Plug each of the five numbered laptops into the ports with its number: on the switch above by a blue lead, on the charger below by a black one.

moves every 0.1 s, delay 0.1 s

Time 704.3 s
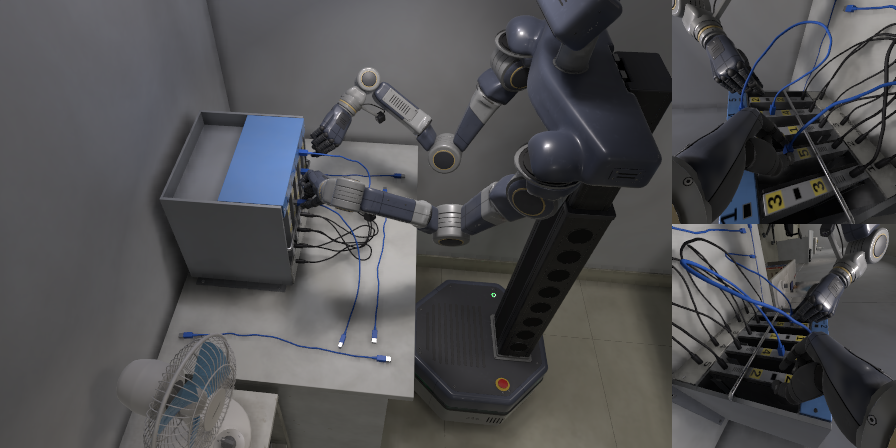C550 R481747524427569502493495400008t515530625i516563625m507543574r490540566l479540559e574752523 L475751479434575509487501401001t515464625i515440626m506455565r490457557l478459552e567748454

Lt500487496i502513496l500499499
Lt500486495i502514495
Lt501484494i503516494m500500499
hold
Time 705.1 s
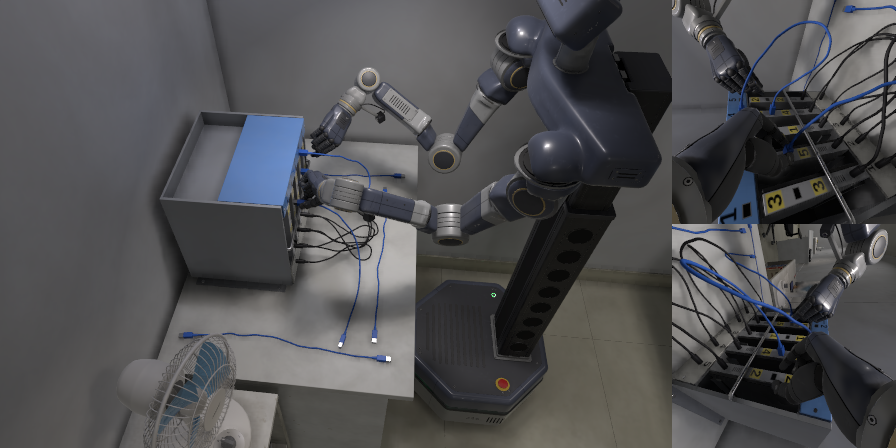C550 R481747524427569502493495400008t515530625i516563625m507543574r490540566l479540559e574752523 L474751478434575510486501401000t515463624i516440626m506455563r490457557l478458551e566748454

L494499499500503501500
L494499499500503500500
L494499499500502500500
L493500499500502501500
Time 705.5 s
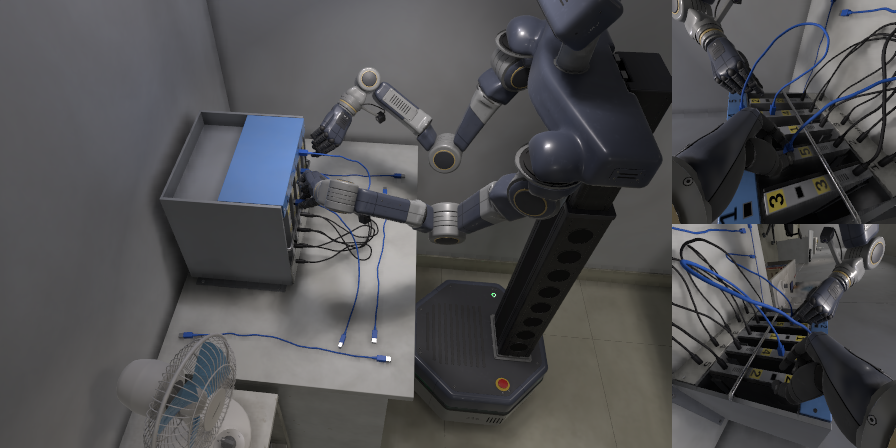C550 R481747524427569502493495400008t515530625i516563625m507543574r490540566l479540559e574752523 L473751479435575513481501402000t516463624i516440626m506455563r489457556l478458551e563747454

L491500499
L490500499t499479492
L490500499
Lt500479492
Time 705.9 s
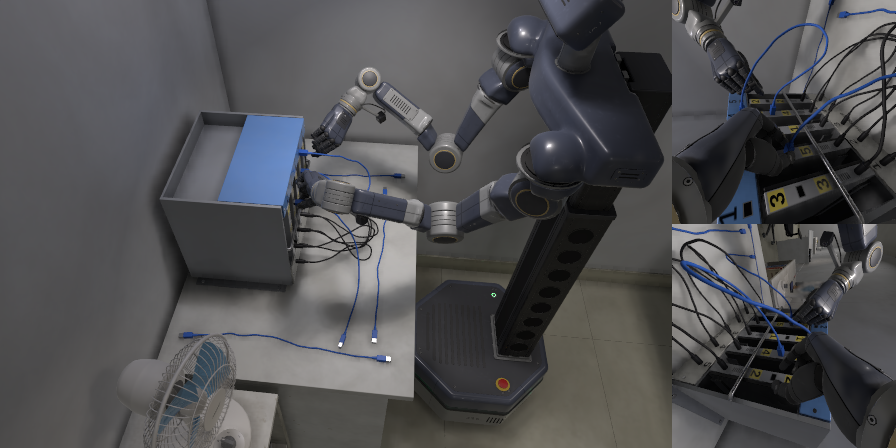C550 R481747524427569502493495400008t515530625i516563625m507543574r490540566l479540559e574751523 L471751479435575514479501402000t517463624i516440626m506455563r489457556l478458551e562746454

L493500499
hold
hold
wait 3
R509504501500507498500t499498500i499502501 L499499499
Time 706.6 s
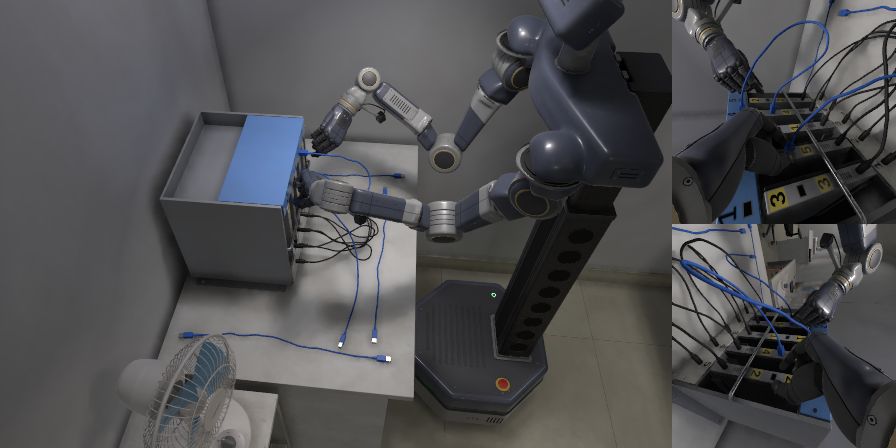C550 R481747524427569502493495400008t515530625i516563625m507543574r490540566l479540559e574751523 L471751479436575514479501402000t519462624i516440626m506455563r489457556l478458551e561745454

R519508503500513497500 L502499500t498485495i502517494
R524509504500516498500t500499500i500501500 L502500500t500495498i501506498
R525509505500517498500 L502498499501500500500t501500500i500499500
R525509506499517497500 L504494499t501502500i500498500
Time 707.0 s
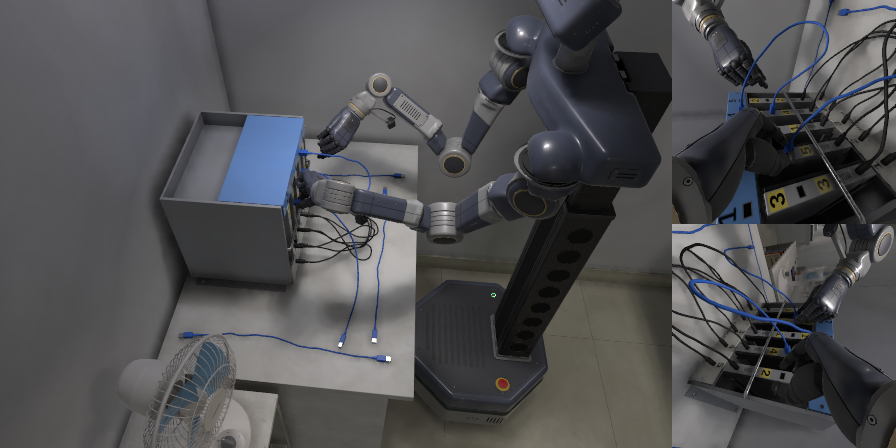C550 R487750526431571513477496403011t515528625i515565626m507543574r490540566l479540559e584756523 L472751479435575514480501402001t517463624i516440626m506455563r489457556l478458551e563746454

R524510506499516497500 L508489499t501503500i500497500
R524510506500516498500 L518484499t500504500i500497500
R524510506499517498500 L526484495500499500500t500504500m500500502r500501502l500501501
R523511507499517498500 L529490485500493500500t498505500m500500504l500502503e519511498
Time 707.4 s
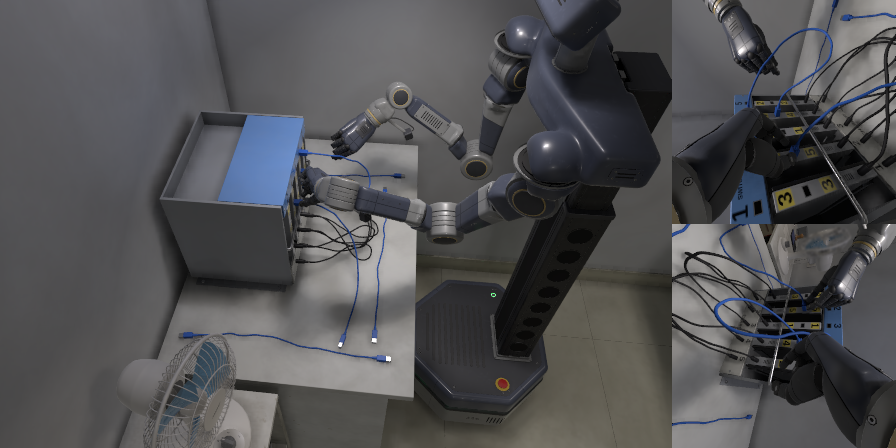C550 R498755529439574529453496412011t515528625i516565625m507543574r490540566l479540559e600760525 L475747478435575515480501402006t518466624i516436626m506455563r489457556l478458551e563747454

R522512507499517497500 L529497475500486500500i499500499m500501504r500502506l501502506
R521512507499517498500 L529501470500482499500t497503500m500501507r500501504l501501504
R520512507499517498500 L529503468500482499500
R520513507498517498500 L528505467500483499500m500499504r500500502l500500502
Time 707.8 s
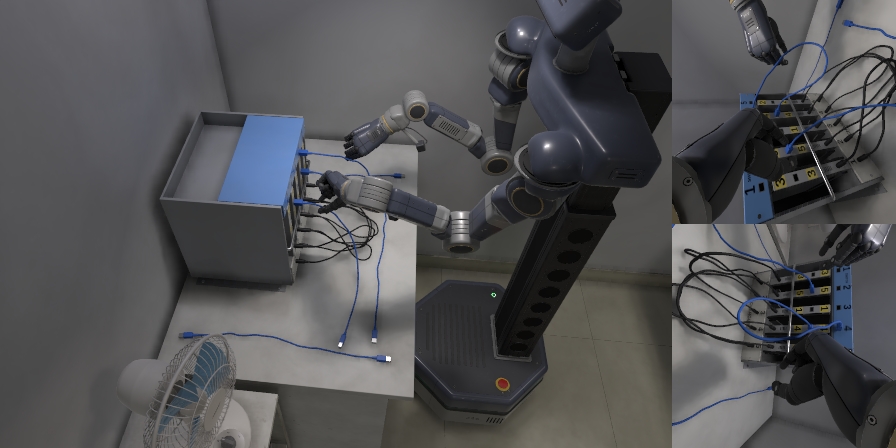C550 R509761534453576544429497430011t515528625i516565625m507543574r490540566l479540559e617760532 L490745467434575500502502400011t516471624i515434625m507457569r490459562l478460556e579755448

R519513507498517498500 L527508467500482499500m500500502
R519513507499517498500 L525510467500482499500m500500502r500500502
R518513507499517499500 L523512467500483499500r500500502l501500501
R517514506498517499500 L521515468500483499500m500500502l501500501
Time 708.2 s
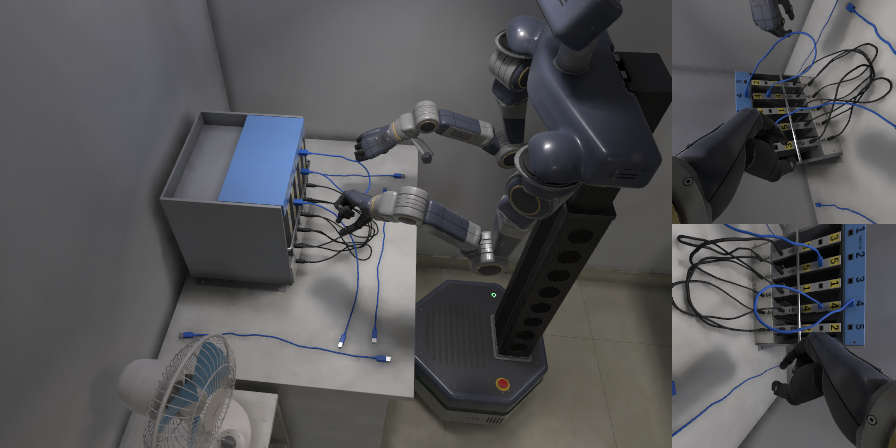C550 R517766537466579552415498448011t515528625i516565625m507543574r490540566l479540559e624759536 L500748453436576485525502403011t515472624i515434625m507457572r490459563l478460558e591760437

R517514506498517499500 L519516468500482499500r500500502
R516514506498517499500 L517516469501482499500l500501501
R516514506498517499500 L515518471501483499500
R516514505499517499500 L513519473501483498500
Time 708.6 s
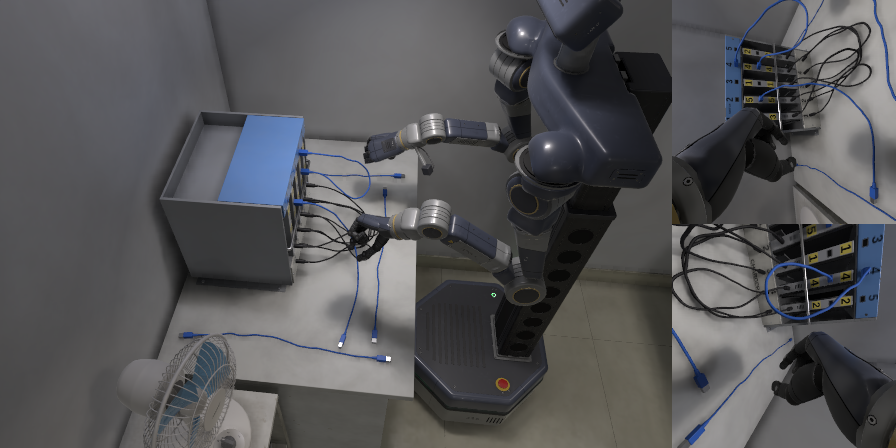C550 R525773540481581556404498472011t515528625i516565625m507543574r490540566l479540559e629757539 L509755438444577469550502414011t515472624i515434625m507457574r490459565l479461559e608759417

R515514505499516499500 L511519474501482498500e524487473
R513513504499515500500 L510520476501482499500e521488479
R511510503499513500500 L509520478501482499500
R509508502500510500500 L507519480502482499500
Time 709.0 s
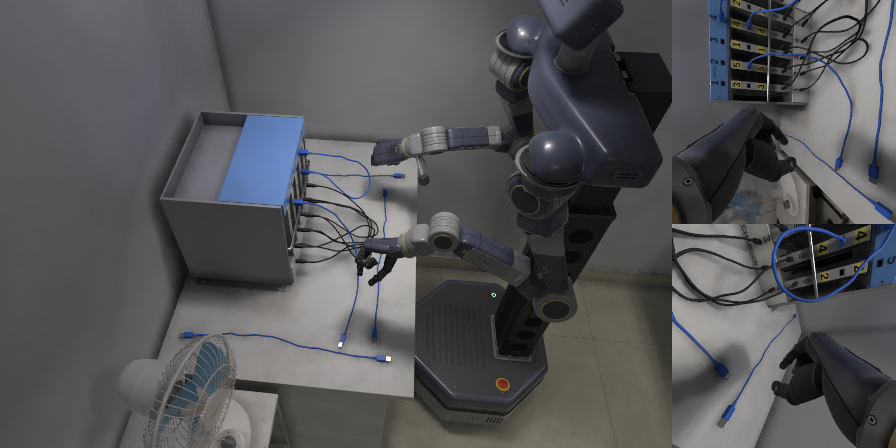C550 R532779542496582558400498496011t515528625i516565625m507543574r490540566l479540559e631756540 L514764426456579456572501430011t515472624i515434625m507457574r490459566l478461560e619754405

R506505501500507500500 L506518482502483500500
R503503500 L506517484501483500500
R501500500500501500500 L505517486501482499500
L504516488501482499500
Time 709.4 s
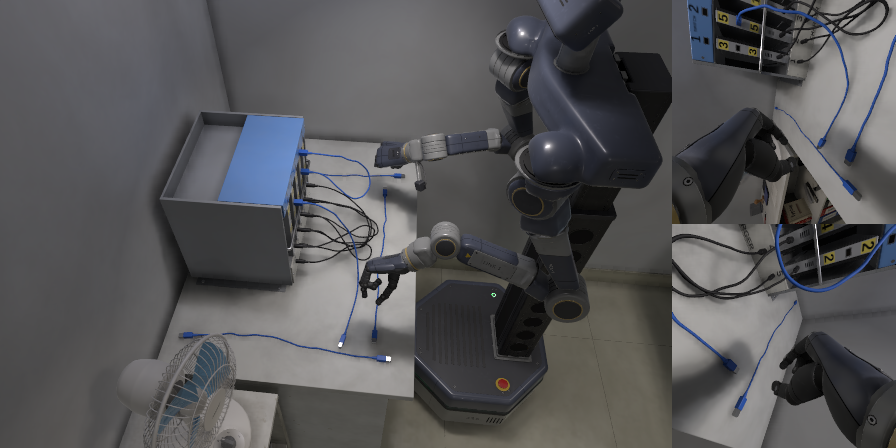C550 R535782543502582557400498507011t515528625i516565625m507543574r490540566l479540559e630757540 L517772417470580448588502452011t515472624i515434625m507457574r490459566l478461560e624752405

L503515490501483499500
L502513492501484500500
L502510494501486500500
L501507495501490500500
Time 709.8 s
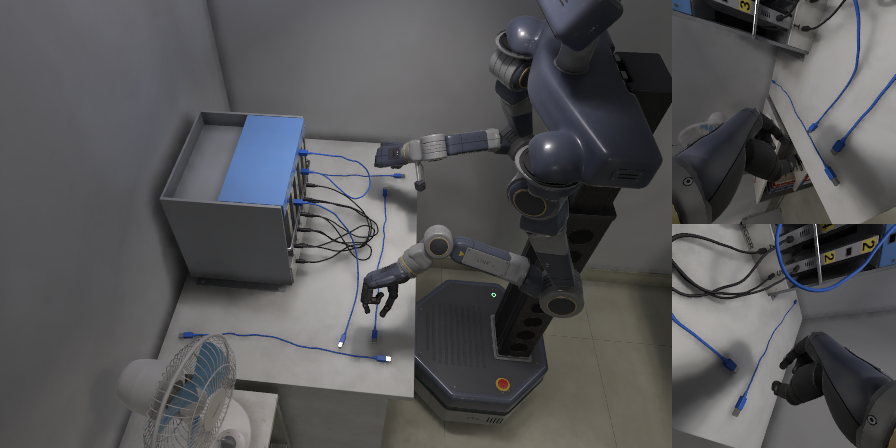C550 R535782543503582558400498507011t515528625i516565625m507543574r490540566l479540559e630757540 L519779412485581444597502477011t515472624i515434625m507457574r490459566l478461560e623754409

L500504497501493500500
L501502499
hold
L501500500
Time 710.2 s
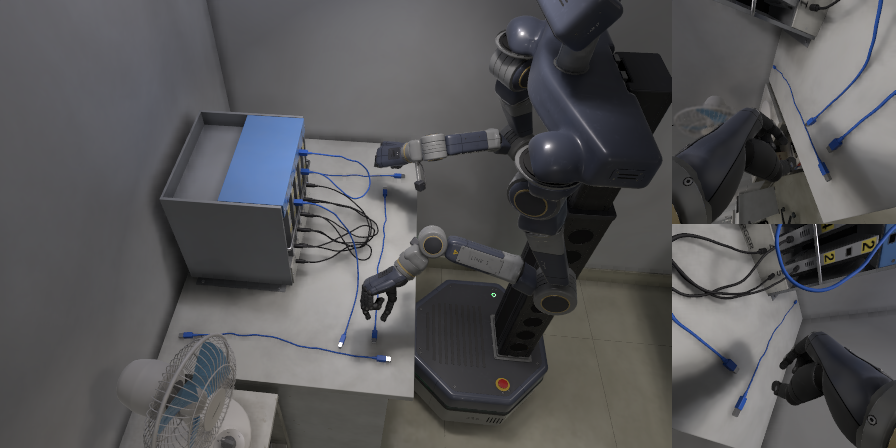C550 R535782543503582558400498507011t515528625i516565625m507543574r490540566l479540559e630757540 L519782411492582443599502488011t515472624i515434625m507457574r490459566l478461560e621755411

hold
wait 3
R501519495505499500500e498499507 L502519504494500501500
R501539489511498499500 L503538507488501501500
R500545487513498499500 L502544508487502502500
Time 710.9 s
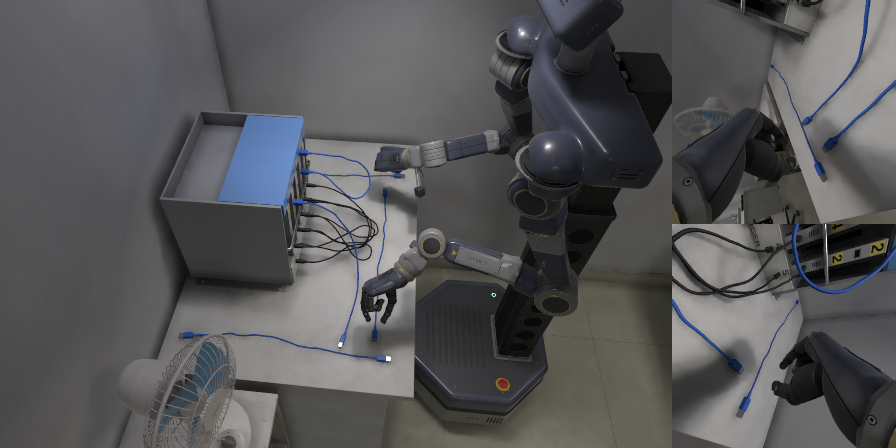C550 R535787541503578562400498506011t515528625i516565625m507543574r490540566l479540559e630757542 L519788411491578438599502488011t515472624i515434625m507457574r490459566l478461560e621755410

R499542487511498500500 L502541508488502502500
R500534491507498500500 L502534505492501501500
R501525497503499500500 L501525502
R502517499 L501516501
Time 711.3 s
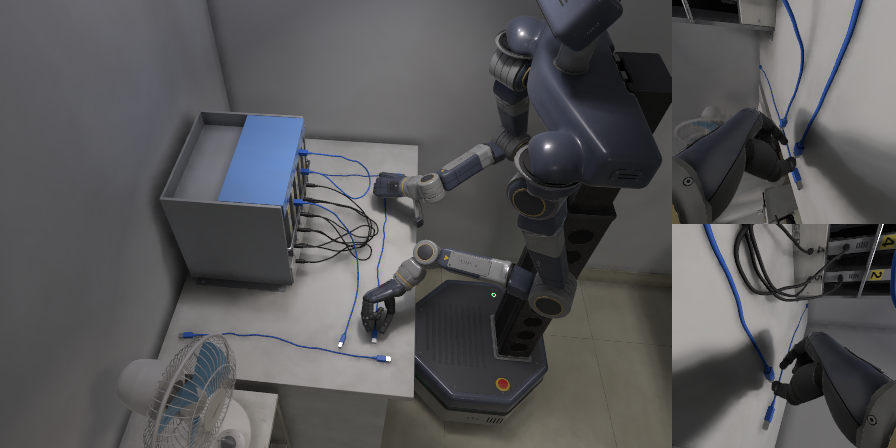C550 R534804537502569573400499503011t515528625i516565625m507543574r490540566l479540559e626758541 L520804414489568428599502486011t515472624i515434625m507457574r490459566l478461560e619755409

R501511499 L501510501500501500500
R501505500 L501505500
L501502500
Ri500501500 Lt502500500
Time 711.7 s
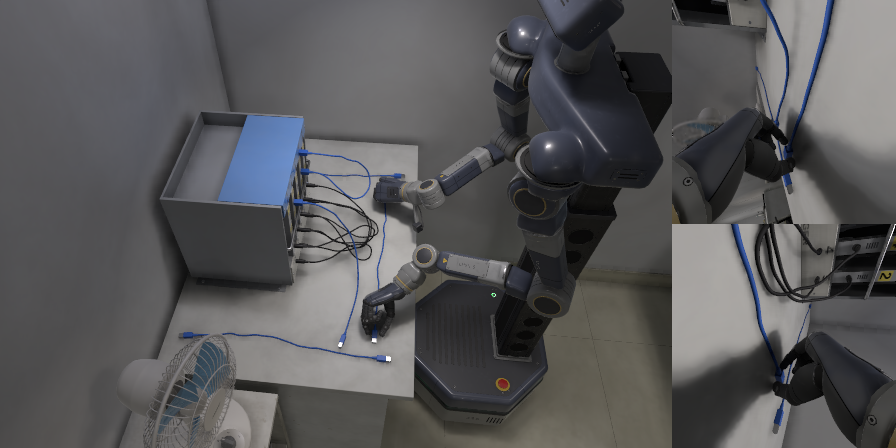C550 R534808537501568573400498503010t513528625i515565625m507543574r490540566l479540559e625758541 L520808414488568427599502485011t513472624i515434625m507457574r490459566l478461560e618755409

Rt502506500i500497500 Lt502496500i500503500
Ri500496500 Lt502495500i501504500
Rt502507500
Rt502506500i501494500 Lt502495500i501506500
Rt502506500i501494500 Lt502495500
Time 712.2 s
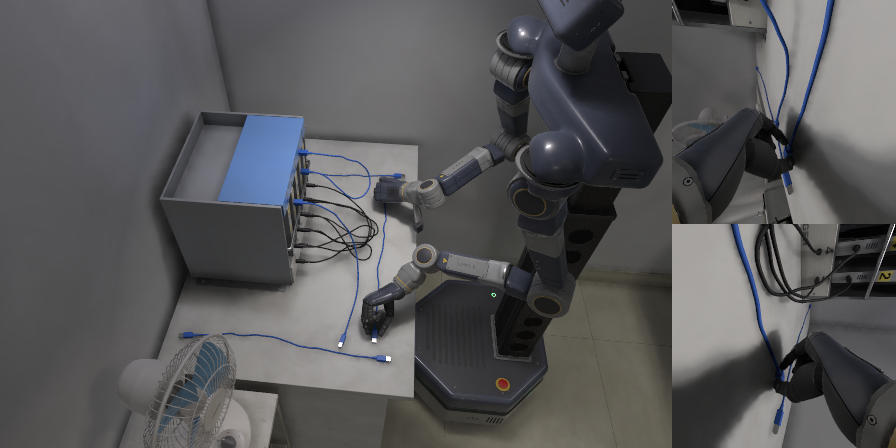C550 R534808537501568573400498503006t513533625i515564626m507543574r490540566l479540559e625758541 L519808414487568427599502485008t513469624i515435626m507457574r490459566l478461560e618755409

Rt502507500i501493500 Li501507500
Rt501502499i501493499 Lt501495500i501508499
Rt502507497i502491497r500500499 Lt501495500i501509499
Rt502512495i502486495m500500497r500500497l500500498 Lt501499500i501506499
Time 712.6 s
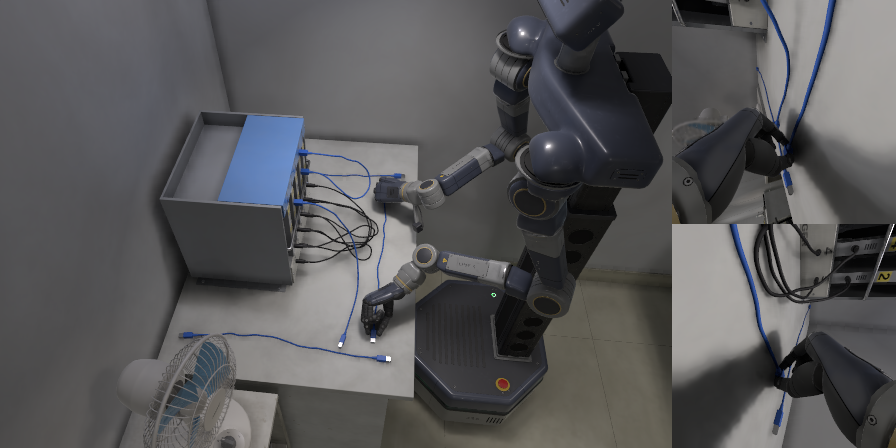C550 R534807537501568573400498503002t514536625i515562627m507543574r490540566l479540559e625758541 L519807414487568428599502485003t514465625i515438627m507457574r490459566l478461560e618755409

Rt502516494i503482493 Lt502494498i502511497m500500499r500500499l501500499
Rt502514495m500500497r500500497l501500497 Lt502488495i503516494m500500497r500500497l501499497
Rm500500497r500500497 Lt502484494i503519493
Rm500500497r500500497l501500498 Lt502485495i503518494m500500497r500500497l501499497
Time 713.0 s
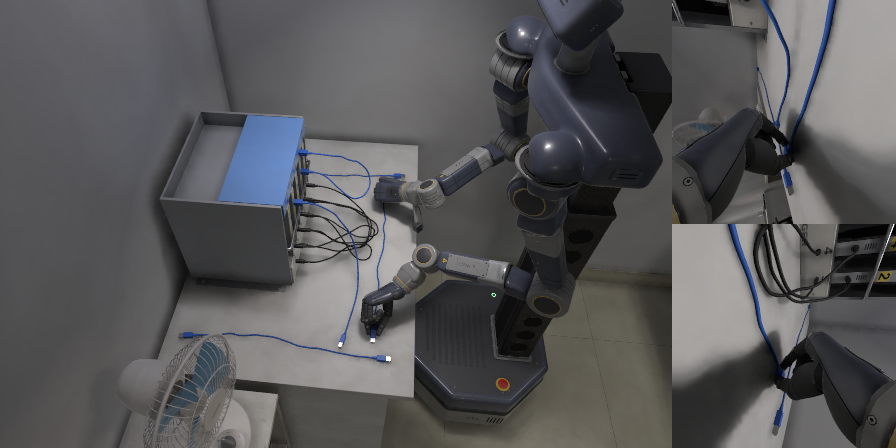C550 R534807537500568573400497503000t514538624i515562626m507543571r490540563l479540557e625758541 L519807414487568427599502485001t514464625i515439627m507457573r490459565l479461559e618755409

Rm500500497r500500497l500500498 Li503518494m500500497r500500497l501499498
R503501501 L503501499m500500497l501500498
R503498501m500500497r500501497l500500498 L503498498m500500497r500500497l500500498
R502494501 L502494498
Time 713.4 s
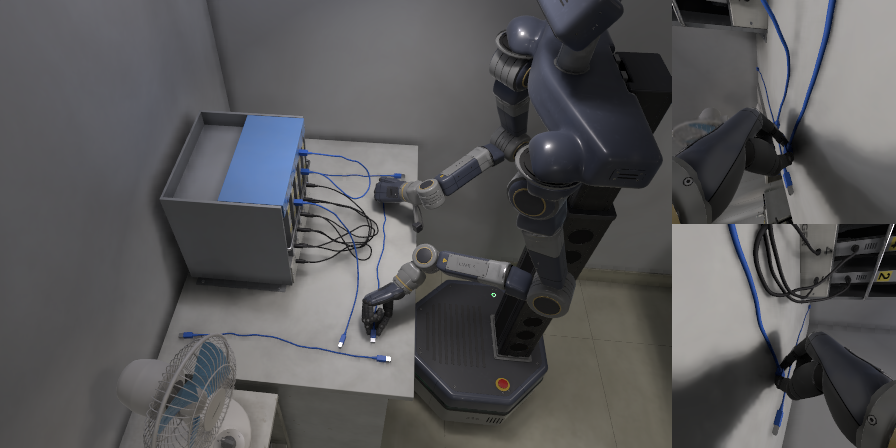C550 R534807537501568573400498503000t514538624i515561626m507544568r490540560l479540554e625758541 L519807414487568428599502485000t514463624i515440626m507456569r490459561l479460555e618755409

R501488501t502512496i503485495m500500497r500501498l500501498 L501487499t502488496i503515495m500500497r500499497l500500498
R501485501t501508498i502490497m500500497r500501498l500501498 L501484500t502492498i502511497m500500497r500499497l500499498
R501489500t500507498i501491497m500501498l500501499 L501489500t501493498i501509497m500500497r500499498
Rt501507498m500501500r499502500 Lm500499498r500499499
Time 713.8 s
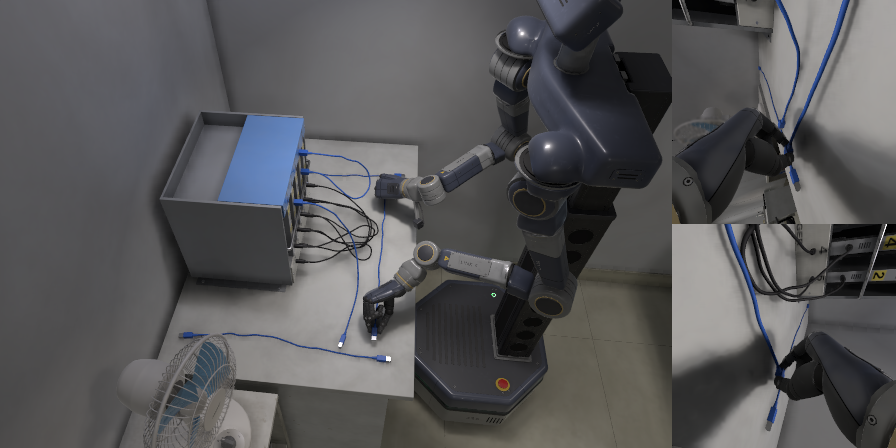C550 R534803537501569573400498503001t514537624i516561626m507544564r490541557l479541552e626758542 L520802414488568428599502485001t515464625i516440626m507456565r490459557l478459552e619755409

Ri501491498 Lm500499500r500499500
Rr500501501l500500501 Lt501491497
hold
hold
